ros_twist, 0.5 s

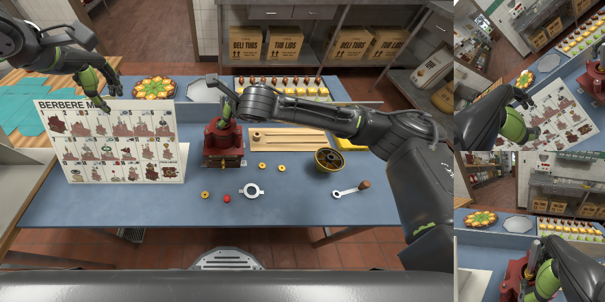R 522 21 207, 13 48 -87, 97 -25 1, 34, tips 15 13 110, 15 81 111, 6 44 74, -10 40 67, -21 39 59. L 442 275 342, 0 0 -100, -100 0 0, 42, tips 15 -18 125, 24 -75 126, 6 -75 125, -9 -40 66, -21 -39 60. Base. Head 0 54. Camera 96 2 618, 58 0 -81, 0 -100 0

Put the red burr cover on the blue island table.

right_twist: {linear: {x: -0.002, y: -0.006, z: -0.051}, angular: {x: 0.00, y: 0.00, z: -0.01}}
right_gripper: {position: 0.034}
right_thumb: {thumb_x: 0.000, thumb_y: 0.000, thumb_z: 0.000}
right_index: {index_x: 0.000, index_y: 0.000, index_z: 0.000}
right_middle: {middle_x: 0.000, middle_y: 0.000, middle_z: 0.000}
right_ring: {ring_x: 0.000, ring_y: 0.000, ring_z: 0.000}
right_little: {little_x: 0.000, little_y: 0.000, little_z: 0.000}
left_twist: {linear: {x: 0.000, y: 0.001, z: 0.000}, angular: {x: 0.00, y: 0.00, z: 0.00}}
left_gripper: {position: 0.042}
left_thumb: {thumb_x: 0.000, thumb_y: 0.000, thumb_z: 0.000}
left_index: {index_x: 0.000, index_y: 0.000, index_z: 0.000}
left_middle: {middle_x: 0.000, middle_y: 0.000, middle_z: 0.000}
left_ring: {ring_x: 0.000, ring_y: 0.000, ring_z: 0.000}
left_little: {little_x: 0.000, little_y: 0.000, little_z: 0.000}
cmd_vel: {linear: {x: 0.000, y: 0.000}, angular: {z: 0.000}}
head: {pan: 0.00, tilt: 0.00}
